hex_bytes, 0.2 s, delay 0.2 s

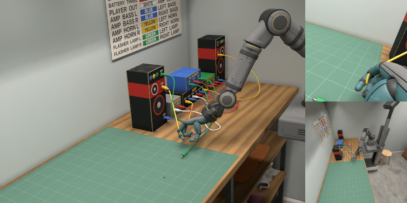R 79 629 1216, -34 84 -43, -82 -4 57, 10, tips 14 23 91, 14 56 92, 5 37 63. Base. Camera 664, -3 35 93, 100 7 0

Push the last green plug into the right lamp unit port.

7AE8A96AD79884586EEEF8008008007F48168078008008007FB807809
